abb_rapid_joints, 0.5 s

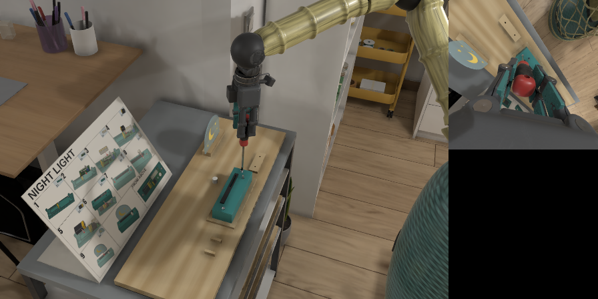R joints 138 26 59 103 -49 -76 13, 667 -21 239, 0 2 -100, -72 69 1, 31. Torso joints 517. Camera 174 845 1026, 41 -63 -66, -84 -54 0
MoveAbsJ [138.2,26.0,58.6,102.8,-48.7,-76.5,13.4], vmax, fine, tool0;
g_MoveTo 31.1;
Set_torso [517.0];

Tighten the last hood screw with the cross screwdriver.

MoveAbsJ [147.9,18.7,44.9,103.3,-37.8,-67.9,70.9], vmax, fine, tool0;
g_MoveTo 0.1;
Set_torso [516.1];
